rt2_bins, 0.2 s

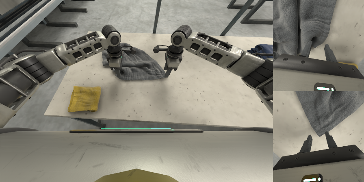R 457 -177 853, -2 -1 -100, 100 -7 -2, 45. L 460 101 851, -2 1 -100, -100 6 2, 43. Base. Head 0 62. Camera 104 0 1276, 47 0 -88, 0 -100 0

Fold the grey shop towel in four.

0 129 130 127 128 124 144 151 128 129 127 126 124 103 155 128 128 128 128 128
